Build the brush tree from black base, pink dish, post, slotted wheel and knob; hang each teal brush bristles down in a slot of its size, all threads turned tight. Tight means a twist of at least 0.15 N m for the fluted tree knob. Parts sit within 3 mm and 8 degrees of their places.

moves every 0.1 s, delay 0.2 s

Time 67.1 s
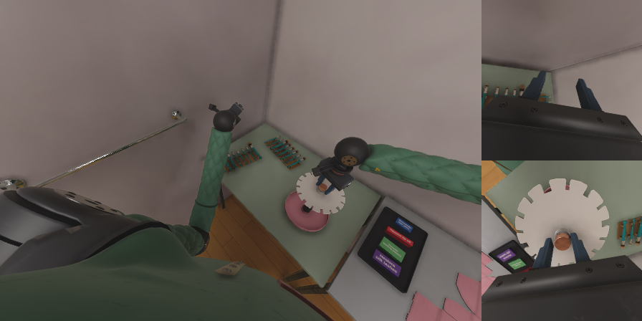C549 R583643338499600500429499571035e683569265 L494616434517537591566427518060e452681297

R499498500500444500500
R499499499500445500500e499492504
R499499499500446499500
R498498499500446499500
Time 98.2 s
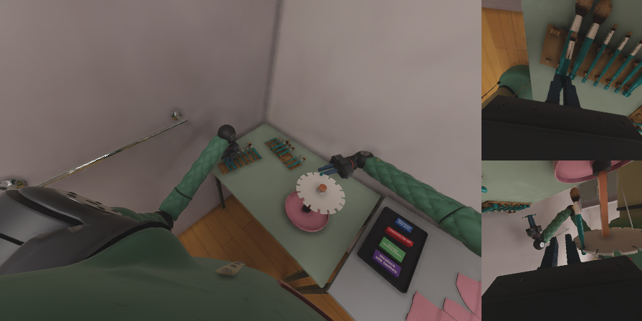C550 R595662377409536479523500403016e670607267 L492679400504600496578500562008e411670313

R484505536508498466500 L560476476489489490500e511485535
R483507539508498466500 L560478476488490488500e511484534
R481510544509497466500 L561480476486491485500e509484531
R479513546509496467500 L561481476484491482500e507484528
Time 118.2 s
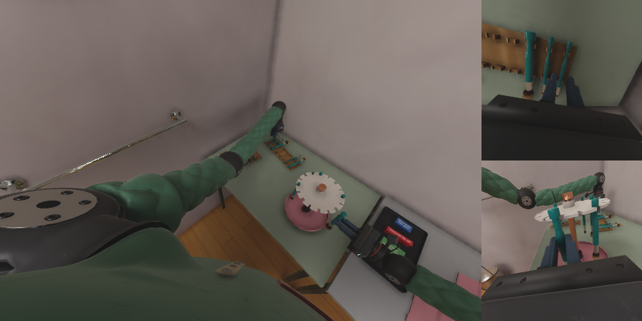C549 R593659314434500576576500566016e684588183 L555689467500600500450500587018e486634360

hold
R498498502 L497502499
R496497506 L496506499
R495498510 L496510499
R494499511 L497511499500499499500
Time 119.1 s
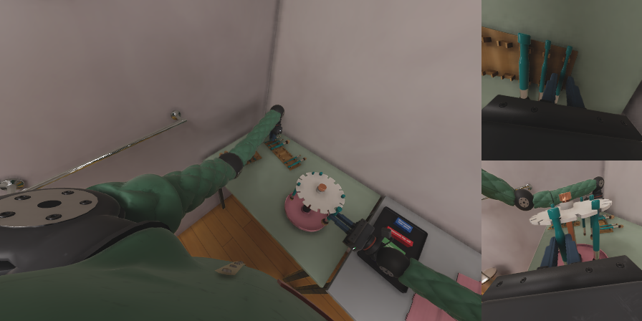C549 R591659320434500576576500566016e683593186 L554696467500600500449500586018e486635359

R498501499500500500507 L498502499
hold
hold
hold
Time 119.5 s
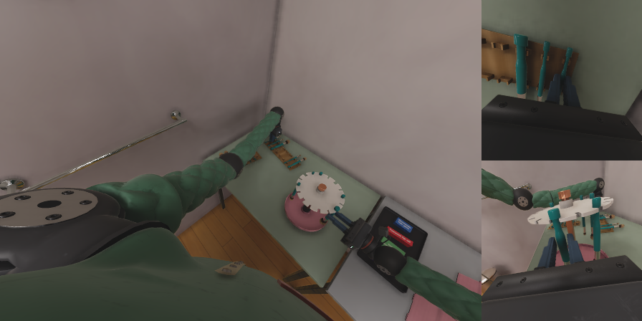C549 R591660320434500576576500566024e683594187 L553697467500600500449500586008e486635359

L499489499500500500497
L498476498500501500500
R505498492 L498470490501511500500
R513498482 L497473479500525500500
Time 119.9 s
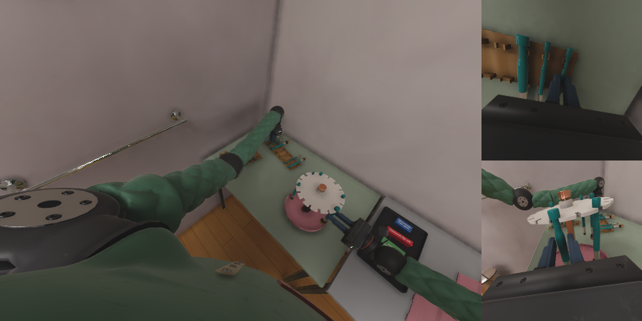C549 R591660320434500576576500566023e683594186 L553693466500600500450500587008e486635358

R523499486498495498500 L497481472499531501500e484511496
R531499499496487495500e507482506 L497485473500530501500
R534499512494483493500e505492513 L497490476500528501500
R530501521494481492500e504503521 L497491477499527501500
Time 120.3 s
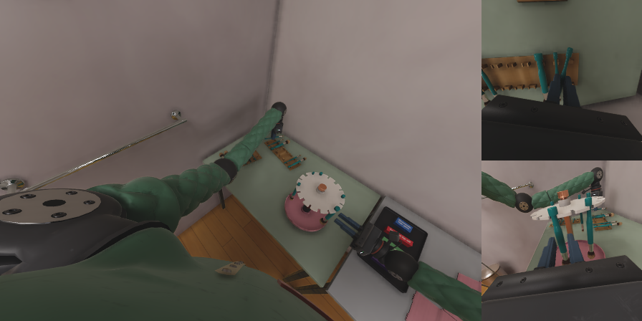C549 R600659317428504570570499572023e685585185 L553684457499600501487499599008e478642356

R525501529494480491500e503513531 L498491477499526502500
R521501535493479490495e501523540 L497490476500525502500
R514501543494477488500e496537553 L497489472501529503500
R508502551494474486500e491547568 L495488468501532504500
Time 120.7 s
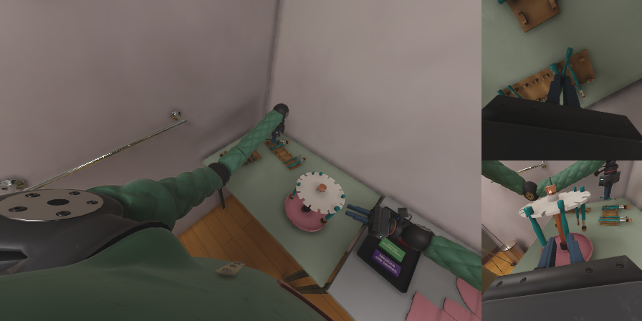C549 R613661331411522541542499591023e686589195 L552680445496600502530499595008e470646353

R497504553495473485500e488541582 L496487467502532504500
R488504555497473484500 L496487465503533504500
R476504552499473484500 L496487464504534505500
R467504550500471484500 L496486460505535505500
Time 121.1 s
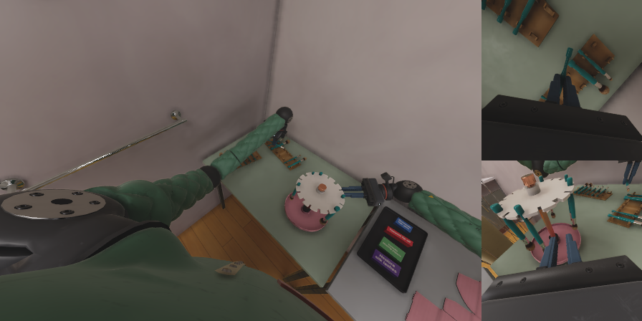C549 R612663350409540508509499600018e682604226 L551676433492599508567499575008e458650352

R458505543502471484500 L496486458507534505500
R452506538504471484500 L496486457509534504500e467498504
R448507535506471485500 L497486454512535503500
R447507534507471485500 L497487453514534502500
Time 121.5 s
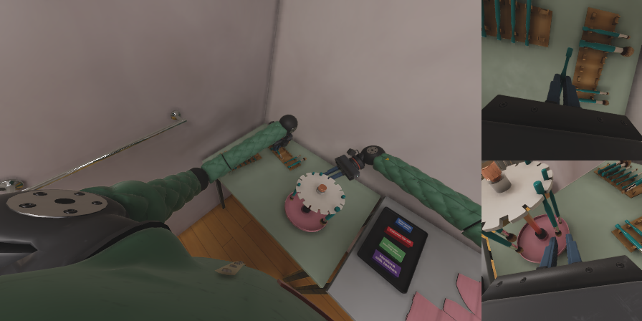C550 R594666371428562470461499592018e671606263 L550670413494596526597499526008e444651351

R448508533509472486500 L497487451516532501500
R448509534510472488500 L497487449518530499500e459495498
R447510534511471489500 L498488446520529496500e455495496
R448510534513471489500 L498489445522527493500e454497491
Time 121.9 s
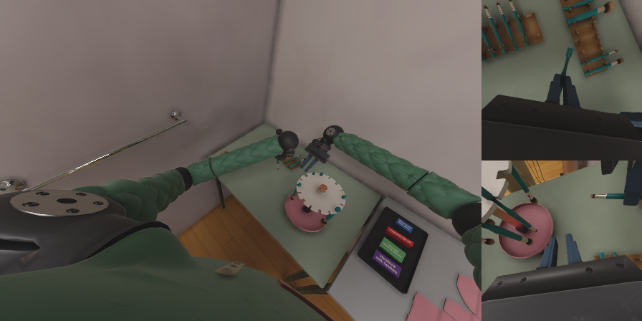C550 R575670384453576456430499572018e654604295 L550666394508588546599500484008e426650350

R448511534514471491500 L498490443524525490500e453500484
R448512535515471493500 L499490442525522487500e454502479
R447513535516471494500 L501492441526519483500e458507472
R447513536516471496500 L503493440527516481500e463512465
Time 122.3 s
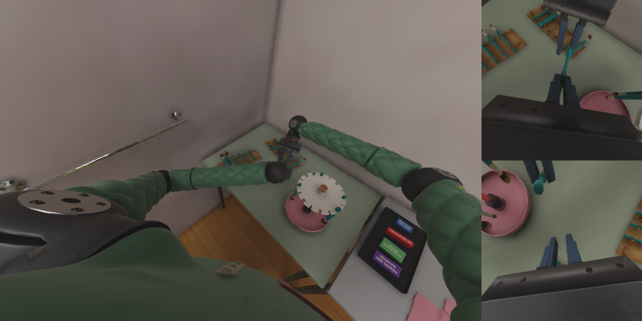C550 R553675399484589458406499535018e631600318 L550662371538565565586500449008e407650343

R450514533516472498500 L506494445525511480500e474517461
R453514532516473500500 L509495449524508480500e484520458
R455514531515474502500 L510496457521505482500e493520463
R450516535516472503500 L511497464518503484500e499517470
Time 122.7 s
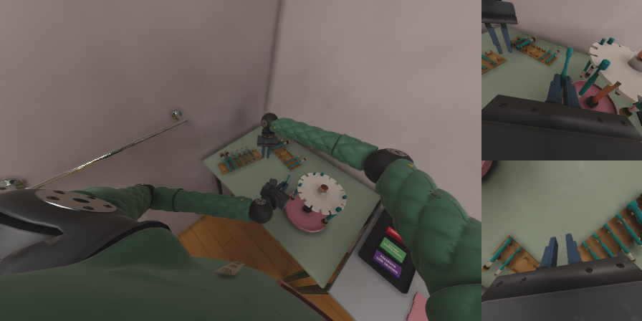C550 R532681413501597476400500494018e610598331 L553659348563525573576500435008e396657326

R451516533515473504500 L509498475513502488500
R461512525512479504500 L504499488
R475508516508487503500
R489503507504494502500
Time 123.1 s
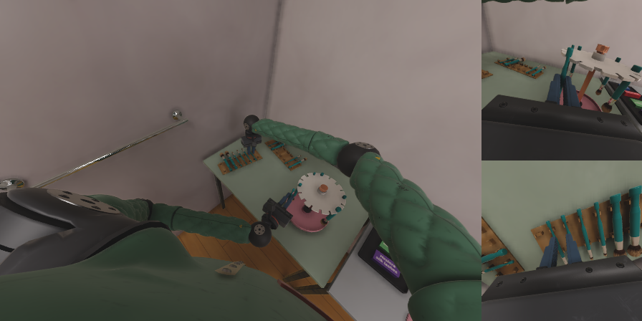C550 R511688428502600498410501456018e592599337 L556659337567500574574500433008e396662317

hold
hold
hold
hold
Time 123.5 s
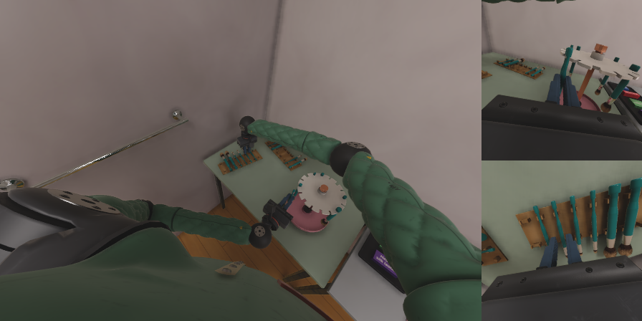C550 R509689429501600500412500453018e590599337 L556659337568500574574500432008e396662317

hold
hold
R501499498 L501499499
R502498498 L503500499
R502498498
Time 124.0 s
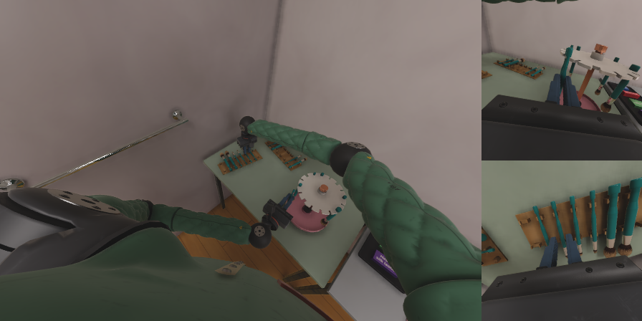C550 R509689429500600500412500453018e590599337 L556659338568500574574500432008e396662317

hold
hold
R501502497 L501499497499500501500
R502507496500499500500 L503499496498500503500
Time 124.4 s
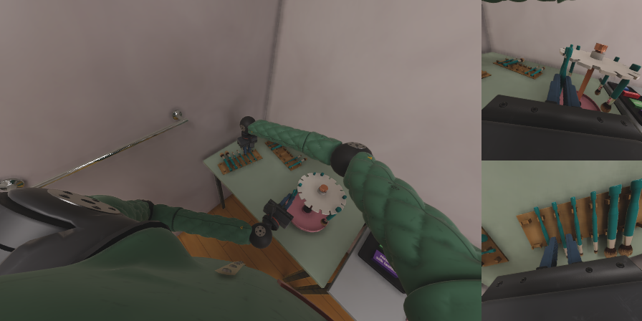C550 R509689429500600500412500453018e590599337 L557659338568500574574500432008e396663317

R502510496 L504499495497500504500
R502511497 L505499496497500504500
R502511497 L505499498
R501510497 L505499499
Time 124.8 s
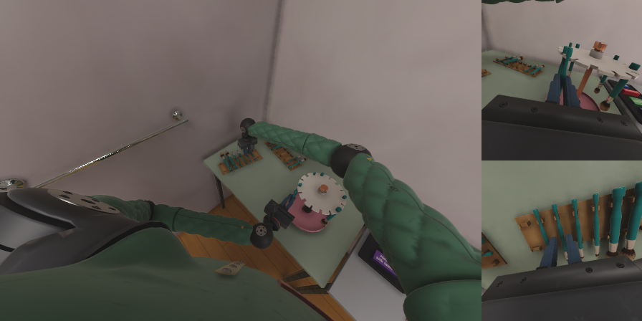C550 R510693428500600500412500452018e590602337 L558659336567506574574501432008e398663317

R501507498 L508499499
R500504498 L511500499
L511500499
L509500499
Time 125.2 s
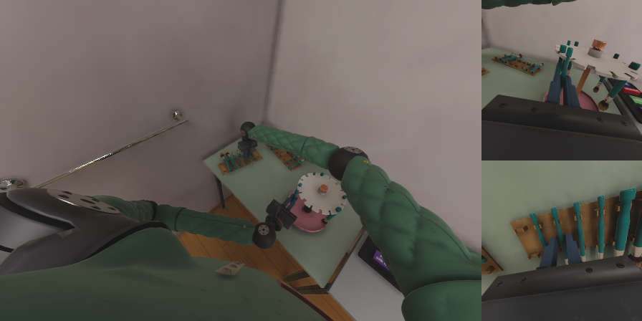C550 R510697428500600500412500452018e589604336 L561659337567507574574501432008e402665317

R501498499 L505500499
L502500500
L500501500
R500498499501500501490 L500502499500500500505
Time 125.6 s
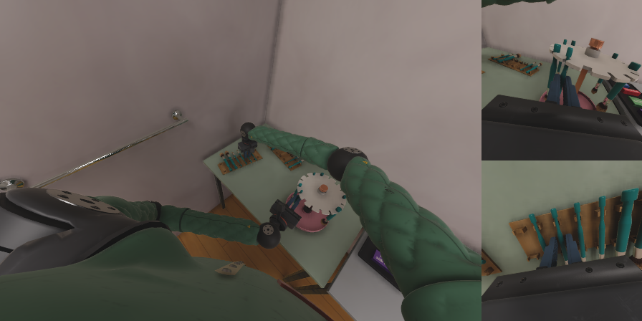C550 R510698428500600500412500452018e589604336 L563660337567507574574501432008e403666317

Le501498506
R501498498500500500500
hold
R501496499 L500499498
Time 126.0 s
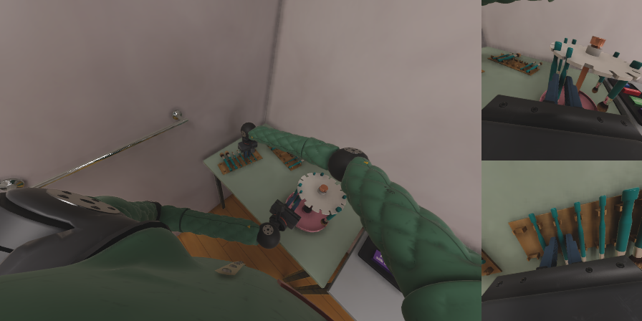C550 R510697428500600500412500452008e590604336 L563660337567507574574501433013e404665318

R501485498500501500497 L494498492
R505473495499503499500 L485497485
R523467484494512498500 L471497480
R542470471488523496500 L463497478500500500512e464487493
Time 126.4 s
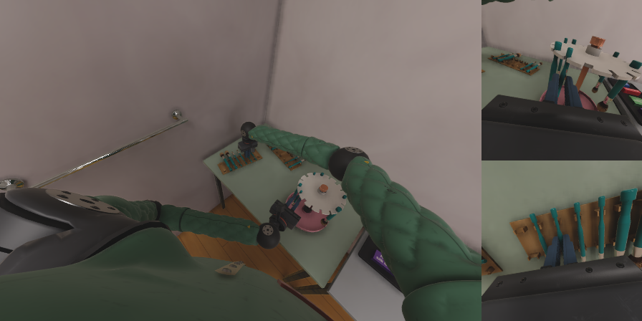C550 R511692427501600500411500454008e592601336 L560660334567507574574501432013e400665315

R554473464484529496500 L468497478
R554477462482530498500 L481497483
R557480461481531500500 L491499489
R556482461481531501500
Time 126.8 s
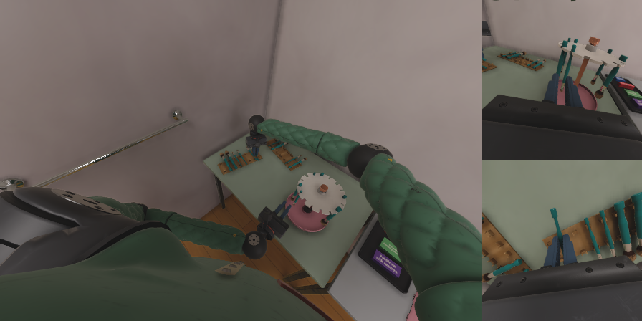C550 R528682416502598482401500484008e611598332 L549659327567507573574500432025e389662311

R556482461481532503500
R555482461482532505500
R553484462483530507500
R553485462484530508500
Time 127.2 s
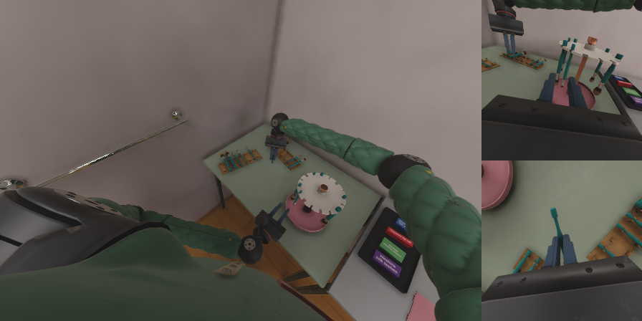C550 R553674399483589458406499535008e632600318 L547659325567507574574500432025e387661310

R552486463485530510500
R551487464487529512500
R553488464488530513500
R552488465490530514500
